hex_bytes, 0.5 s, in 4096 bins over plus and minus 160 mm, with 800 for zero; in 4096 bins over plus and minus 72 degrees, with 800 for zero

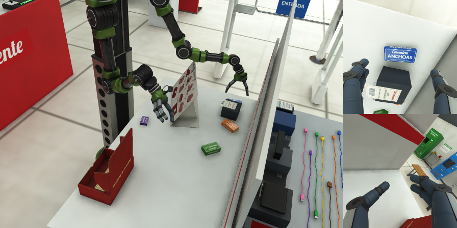R 32 849 966, 36 39 -85, -61 -59 -53, 43, tips 0 -31 145, 12 30 147, -12 29 147. L 529 1161 1636, -5 98 -19, 97 0 -24, 126, tips 0 76 145, 12 -73 146, -12 -74 147. Base. Camera 1261, 4 65 76, 100 -6 0

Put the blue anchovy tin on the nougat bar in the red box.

800800800800800800A788008008008008008008008008008197F789C800800800000800800800800800800800800800800800800
